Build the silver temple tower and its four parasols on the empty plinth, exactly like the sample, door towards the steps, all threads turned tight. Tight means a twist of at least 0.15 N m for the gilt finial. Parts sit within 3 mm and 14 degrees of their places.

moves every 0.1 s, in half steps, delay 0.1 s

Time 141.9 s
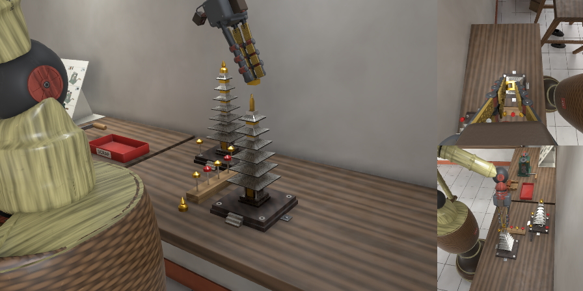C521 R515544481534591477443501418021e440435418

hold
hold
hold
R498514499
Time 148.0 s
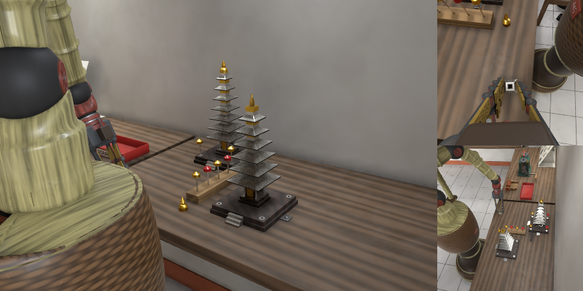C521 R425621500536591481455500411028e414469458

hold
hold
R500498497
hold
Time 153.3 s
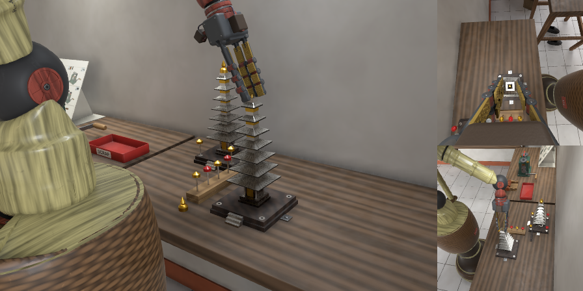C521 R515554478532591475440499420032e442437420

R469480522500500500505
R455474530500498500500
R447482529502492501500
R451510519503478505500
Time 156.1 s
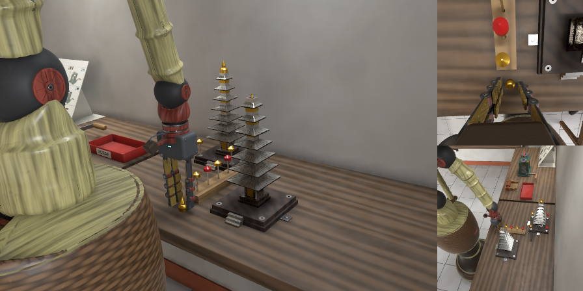C521 R471623478500600499580500440037e452456443

hold
hold
hold
hold
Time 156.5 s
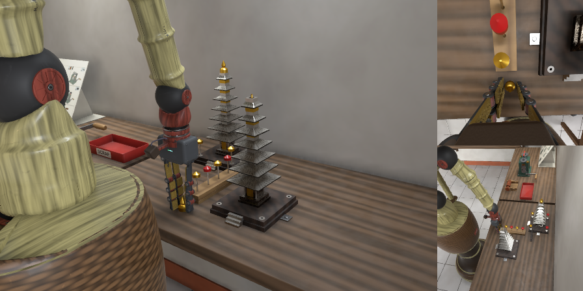C521 R471624478500600500580500440025e453458444

hold
hold
hold
R500478497500500500504
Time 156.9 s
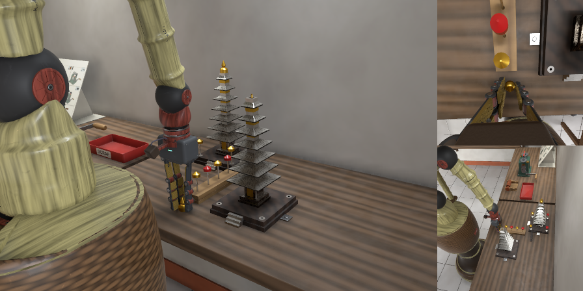C521 R471624478500600500580500440023e453458444

R501454498501496498500
R507426498501478498500
R514410496500460500500e478450445
R521406496499444502500e478454445
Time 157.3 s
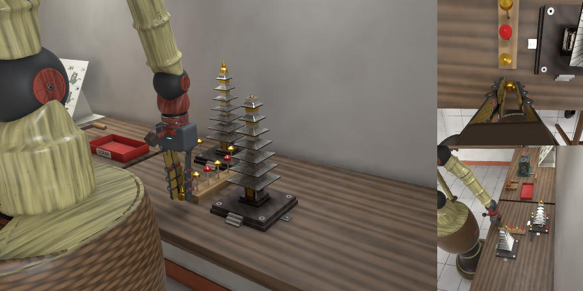C521 R472614478500600501586500448023e450452439

R524410496497436500500
R527414499498432499500
R527414499498430499500
R525412497497430500500
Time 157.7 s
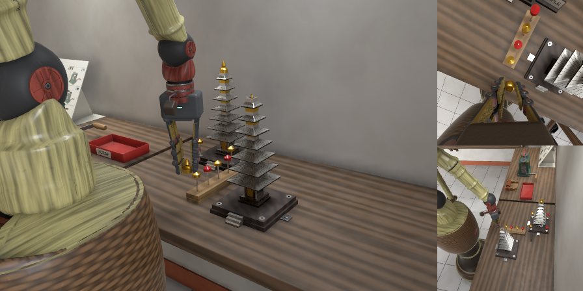C521 R476596478500600501600500491023e445442427

R524412496499432502500
R524412496500432500500
R527414496498430499500
R527412496498430499500
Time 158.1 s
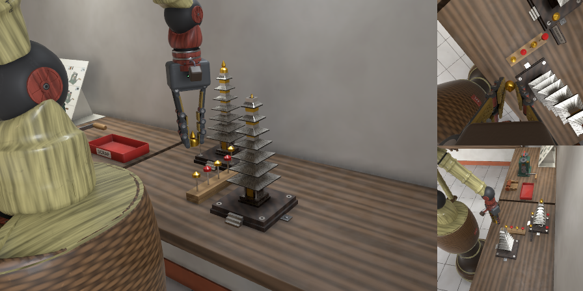C521 R481578478500600501592500540023e440435417

R525412497498430499500
R525412497500430500500
R525412497500430500500
R525414497498432499500
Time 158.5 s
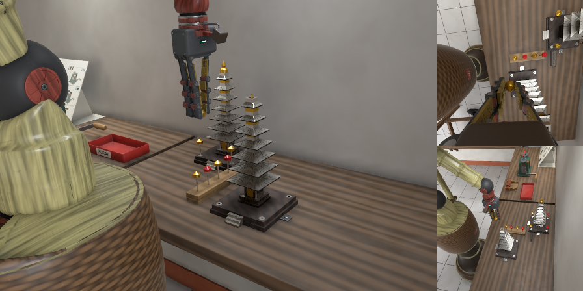C521 R487558478500600501556500583023e435429408

R528414497498432499500
R534418497498432499500
R545426496499432502500
R563440495500432500500
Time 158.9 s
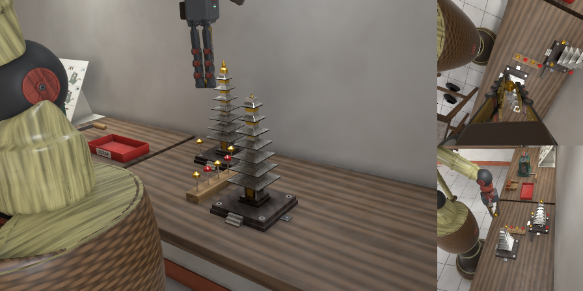C521 R493543477500600500516500599023e433427405

R579454495500434500500
R586470493498444499500
R580484493498456499500
R563494495500470497500
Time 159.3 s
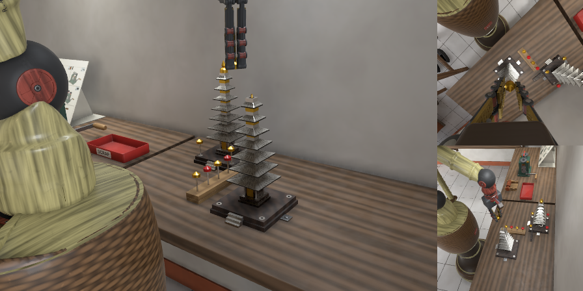C521 R511535477499600500469500595023e440427411

R542498496500482497500
R518498494500492497500
R503496497501496498500
hold
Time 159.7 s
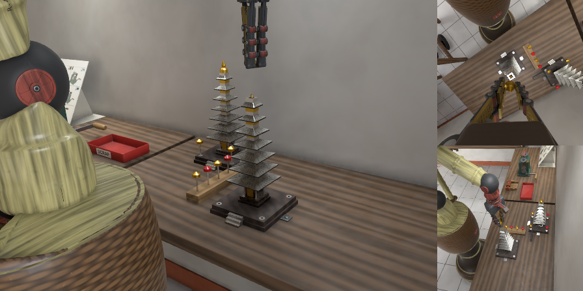C521 R517535476500600500461500592023e443427412

hold
hold
hold
hold
